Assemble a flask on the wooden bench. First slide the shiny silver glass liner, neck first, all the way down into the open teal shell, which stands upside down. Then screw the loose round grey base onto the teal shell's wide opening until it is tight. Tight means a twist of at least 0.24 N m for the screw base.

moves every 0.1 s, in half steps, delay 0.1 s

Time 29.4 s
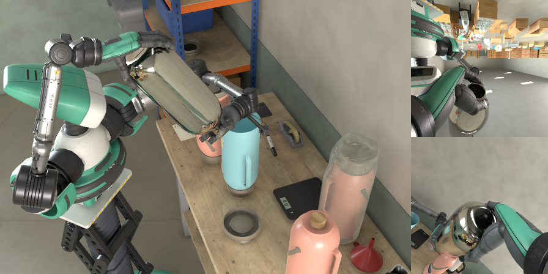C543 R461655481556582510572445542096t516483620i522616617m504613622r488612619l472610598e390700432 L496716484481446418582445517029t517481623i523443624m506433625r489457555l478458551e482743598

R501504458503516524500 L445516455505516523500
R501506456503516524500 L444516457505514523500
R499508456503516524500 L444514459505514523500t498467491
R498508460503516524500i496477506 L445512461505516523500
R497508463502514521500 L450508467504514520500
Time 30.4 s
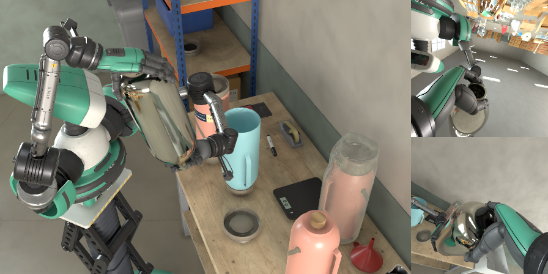C543 R459656463530595508593469521096t516483620i522616617m504613622r488612619l472610598e390694442 L473725466480445419596473494029t516482624i523443624m506433625r489457555l478458551e486748585

hold
R502506501
hold
R503506499 L496494499501500503500
R501508492498504508500 L488496492503502505500
R499508483501506511500 L478498484502504507500
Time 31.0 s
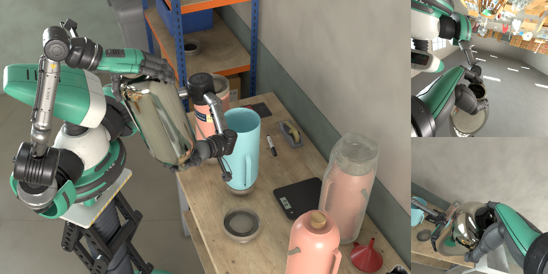C543 R459656463529595508593470521096t516483620i522616617m504613622r488612619l472610598e390693443 L473725466480445419597475494029t516482623i524443623m506433625r489457555l478458551e486748585

R498508480500506513500 L474498483502506507500
R498508480500506513500t497526505i496476507 L473498485504506508500
R499508489 L484496491t496467490i497513495
L492496498
R500508500497502503500
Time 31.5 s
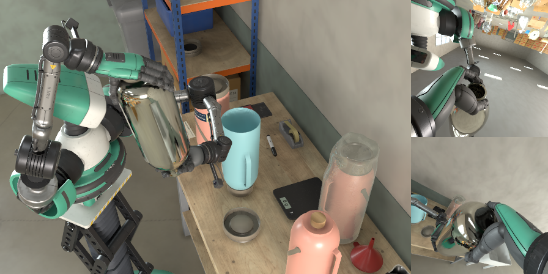C543 R458656459523597509596475516096t516483620i522616617m504613622r488612619l472610598e391692446 L468726462480446418597480490029t516482623i524443624m506433625r489457555l478458551e487750582

hold
R503506499
hold
hold
L498496499t496475494i498510497m500516494
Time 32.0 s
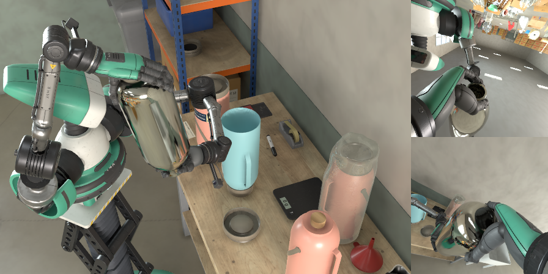C543 R458656459523597509596476516096t516483620i522616617m504613622r488612619l472610598e391692446 L468726462480446418597480489029t516482624i524443624m506433625r489457555l478458551e487750582

Lt498491499i499503499m500506498
Lt500501500i500499500m500499500
Lt500501500
Ri496475507 Lt499502500i500499500m499499500
Lt499502500i500499500m499499500
L500498500t498504500i500493500m499495500r500500501l500501501
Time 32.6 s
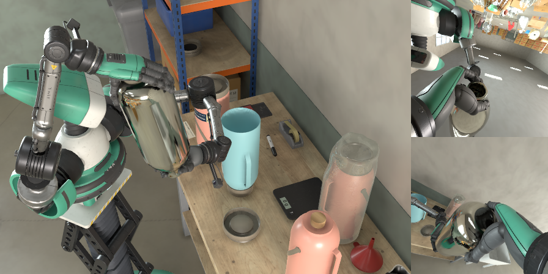C543 R458657459523597509596476516096t516483620i522616617m504613622r488612619l472610598e391692446 L467725462480446418597480489036t517485624i524440624m506429625r489457555l478458551e487749582

L500498500500500500500t498509500i501479500m500488500r501503503
Lt498513500i501472500m500481499r500501505l501502505
Lt499515500i499472500m500476498r501503505l501501504
Lt500513500i499482500m500482499r500501507l501501506
Lt500507500m500493500
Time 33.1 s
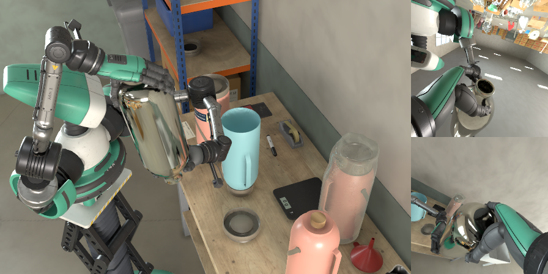C543 R458658459522597508596477516096t515482620i522615618m504613622r488612619l472610598e391692446 L468725462480446419597480490082t515502624i524407625m506403624r490460562l478460556e487749582

Lt500501500m500501501l500501504
Ll500500502
Lr500500501l500500501
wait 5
Rt499527505i496475506m503484502
hold
L499500502
L499504508
L501512515
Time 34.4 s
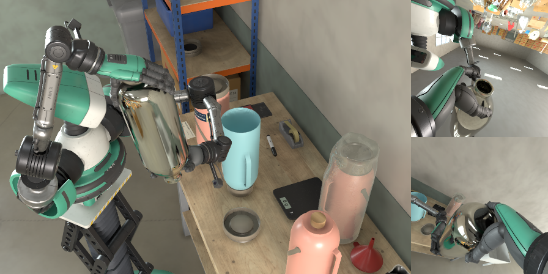C543 R458658459522597508596477516096t515482620i522615618m504613622r488612619l472610598e391692446 L468725462480446418597480490084t515503624i524404625m506404625r490460566l478461559e487749582

L505520525
L508526534
L509528537
L507528536
L504522527e495502523
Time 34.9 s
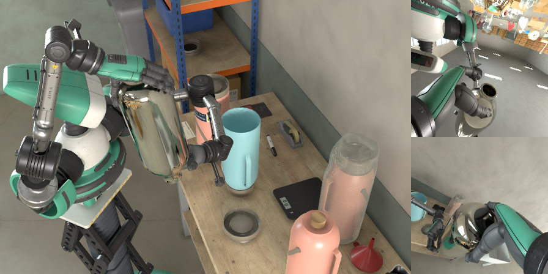C543 R458658459522597508596477516096t515482620i522615618m503613622r488612619l472610598e391692446 L470732470480446418597480490084t515503624i524404625m506404625r490460566l478461559e485753590

L503514518
L501506509
hold
hold
hold
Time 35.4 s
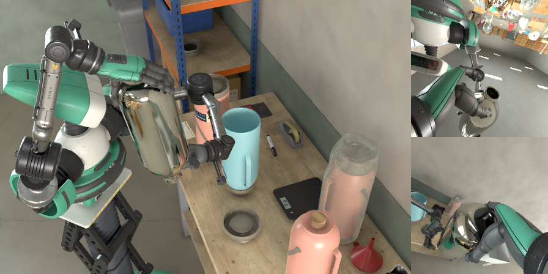C543 R458658459522597508596477516096t515482620i522615618m503613622r488612619l472610598e391692445 L470735473480446418597480489084t515503624i524404625m506404625r490460566l478461559e485753592

hold
hold
L497498501
L497496501
hold
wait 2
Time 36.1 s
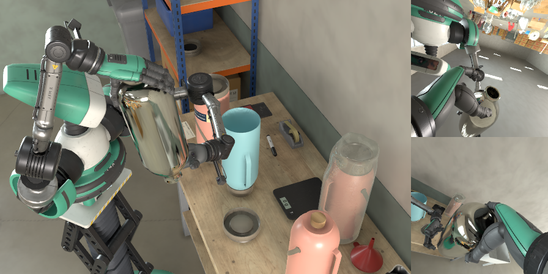C543 R458658459522597508596477516096t515482620i522615618m503613622r488612619l472610598e391692445 L470735473480446418597480489084t515503624i524404625m506404625r490460566l478461559e485753592

hold
L497502501499500502500
L496502501498502506500
L493504502499504510500
L491504501498506512500e501520496
L491506501496508518500e501534490
Re495498503 L491508503495510522500e501538490
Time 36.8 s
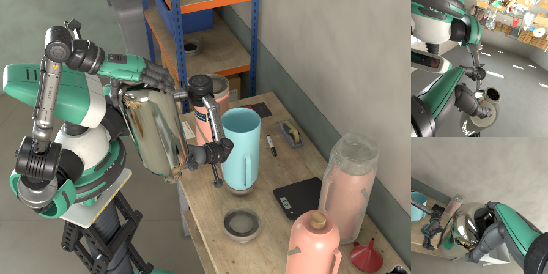C543 R458658459522597508596477516096t515482620i522615618m503613622r488612619l472610598e391692445 L469736474482443420598488486084t515503624i524404625m506404625r490460566l478461559e485758591

L490508505494512525500e499542489
L492512506495512530500e497550489
L495506509492512533500e495552490
L496508511490512537500e490558491
L501512515490512539500e485566493
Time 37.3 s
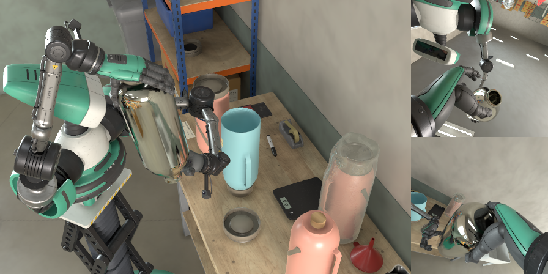C543 R458658459522597508596477516096t515482620i522615618m503613622r488612619l472610598e391692446 L468738475489436424597511477084t515503624i524404625m506404625r490460566l478461559e484768589

L508512520487512542500e481568494
L516516522485510546500e474574496
L523520526485508548500e467576498
L530526531484506550500e460578502
L535532536482504551500e453578504
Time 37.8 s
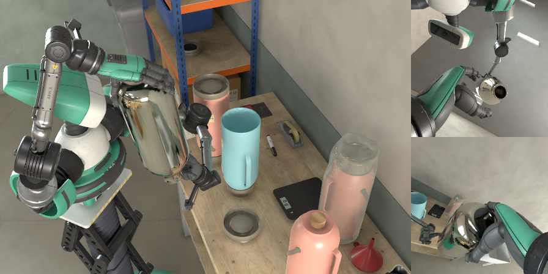C543 R458658459522597508596477516096t515482620i522615618m503613622r488612619l472610598e391692445 L473742481513426434580548463084t515503624i524404625m506404625r490460566l478461559e476791588

L542538541481502553500e446576506
Rt500527505i495475506m503484502 L546546546480498555500e438574510
L551558552480496555500e431570513
L551568556480492555500e424564515
L549576564481488553500e419558518
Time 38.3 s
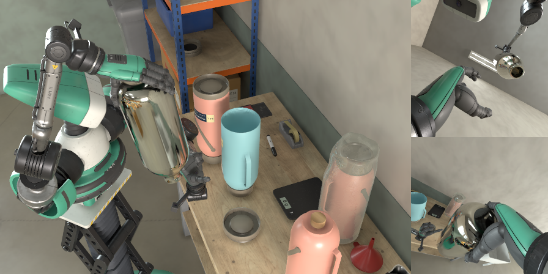C543 R458658459522597508596477516096t516482620i521615618m503612622r488612619l472610598e391692446 L485754493547431445552572454084t515503624i524404625m506404625r490460566l478461559e463807591

L546584572481486553500e414550521
L541594576482482551500e411544522
L533598580485480548500e409534521
L524602583487478546500e409526523
Rt497527505i497475506 L516600589488476544500e410518524
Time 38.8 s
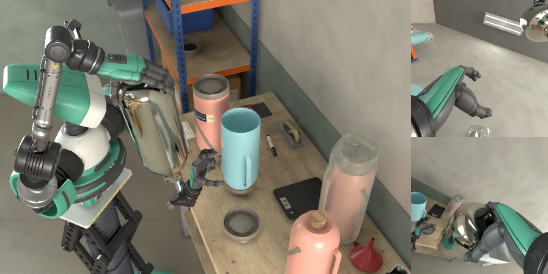C543 R458658459522597508596477516096t517482620i520615618m503612622r488612619l472610598e391692446 L498779513581454464522581446084t515503624i524404625m506404625r490460566l478461559e440819597

L507600590488474543500e411510522
L497596589492474539500e416504521
L488590589493474534500e420496521
L483584587495476530500e426494521
L478574583497476528500e431490518
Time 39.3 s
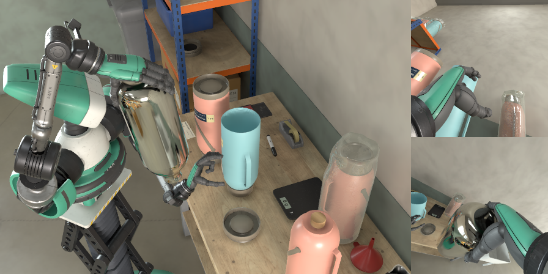C543 R458658459522597508596477516096t516482620i521615618m503612622r488612619l472610598e391692446 L499810541599489490503581442084t515503624i524404625m506404625r490460566l478461559e413820606

L475566578498478527500e438488516
R497496501 L474554569499480523500e448484513
L474546561501482517500e455486511
L475536553500484515500
Rt496527505 L478530543500486513500
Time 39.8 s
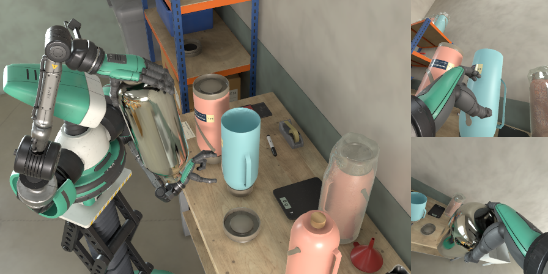C543 R458658459522597508596477516096t516482620i521615618m503612622r488612619l472610598e391692446 L492826562599510508497581441084t515503624i524404625m506404625r490460566l478461559e399816610

L483520532501490509500
L489514522501494504500
L494506511
L499502504499498502500
hold
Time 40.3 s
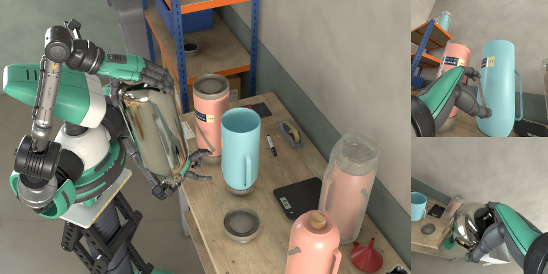C543 R458658459522597508596477516096t515482620i521615618m503612622r488612619l472610598e391692446 L489831568598516514496581441084t515503624i524404625m506404625r490460566l478461559e396815611

hold
hold
hold
L500502500496500499500
L501506503492498499500
L504512506485498501500
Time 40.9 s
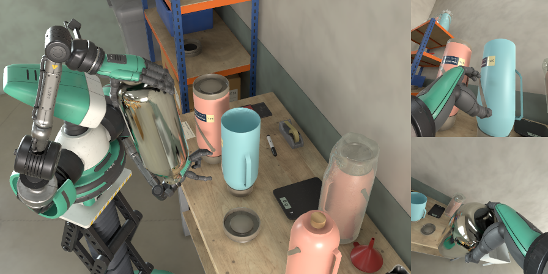C543 R458658459522597508596477516096t515482620i521615618m503612622r488612619l472610598e391692446 L489831568598516515496579439084t515503624i524404625m506404625r490460566l478461559e396815611

L506518506476496503500
L508524509470494503500
L507528511468494502500
L507528511465496504500
L510528509463494503500
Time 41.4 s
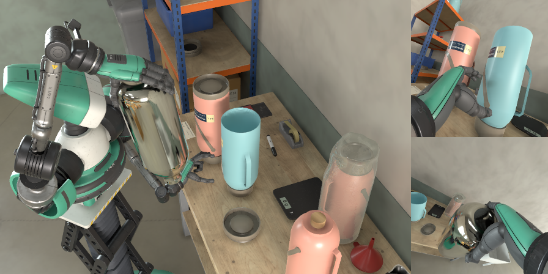C543 R458658459522597508596477516096t515482620i521615618m503612622r488612619l472610598e391692446 L491839571596523513497559419084t515503624i524404625m506404625r490460566l478461559e394817605

L510528509463494503500
L509528511465494504500
L509528511465494504500
L509528511465494504500
L507528511465494504500
